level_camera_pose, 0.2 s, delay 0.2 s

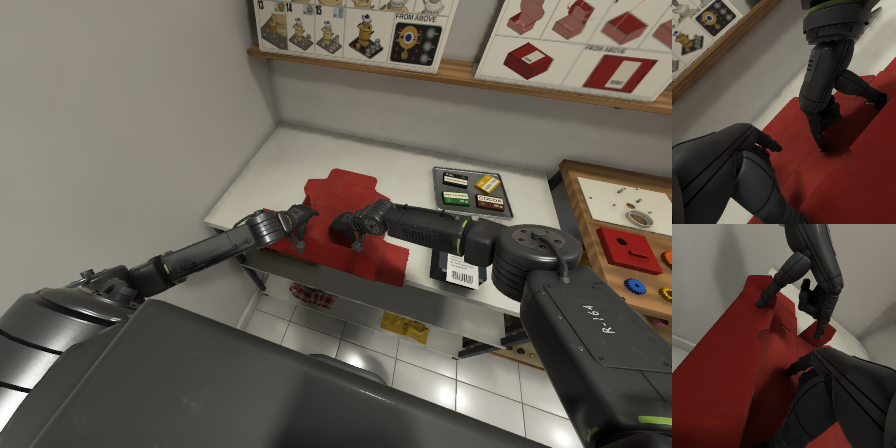R 20 627 389, -1 100 1, -79 -1 62, 59, tips 14 -10 102, 14 86 105, 5 37 62, -8 34 56, -18 33 50. L -80 588 405, 11 97 20, -48 23 -85, 62, tips 12 12 102, 13 -87 104, 5 -37 63, -8 -34 55, -18 -33 50. Base. Head 18 55. Camera 1419, 0 82 57, 100 0 0
R505657347499600501421499562059t500500500i500500500m500500500r500500500l500500500 L480647351511597520452523415062t500500500i500500500m500500500r500500500l500500500 B500500500 E500500

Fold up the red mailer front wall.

R505660347500600500421500561044t502504501i502489502 L478641345516595526450530419050t500489502m500501500l500500499
